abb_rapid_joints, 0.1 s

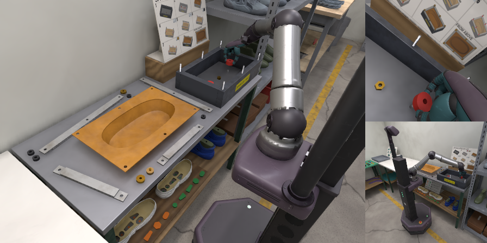R joints 57 51 0 60 39 54 -77, 498 -489 905, 0 0 -100, 100 0 0, 19, tips 15 23 124, 15 69 125, 6 45 63, -10 43 56, -22 42 51. Torso joints 600. Base. Camera -4 711 1509, 42 -64 -64, -81 -59 7
MoveAbsJ [57.1,50.6,-0.2,60.2,39.0,53.8,-76.7], vmax, fine, tool0;
g_MoveTo 19.4;
Set_thumb [15.5,22.7,124.3];
Set_index [15.5,69.4,125.5];
Set_middle [6.3,44.6,63.0];
Set_ring [-9.9,43.2,55.7];
Set_little [-21.9,41.8,50.8];
Set_torso [600.0];
Set_base [0.0,0.0,0.0];

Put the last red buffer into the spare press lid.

MoveAbsJ [56.9,52.9,-0.5,61.0,40.8,51.5,-79.2], vmax, fine, tool0;
g_MoveTo 4.3;
Set_thumb [16.4,37.0,121.2];
Set_index [17.4,55.5,122.1];
Set_middle [6.4,44.7,63.0];
Set_ring [-10.0,43.4,55.5];
Set_little [-21.5,41.8,51.0];
Set_base [0.1,-0.1,0.0];
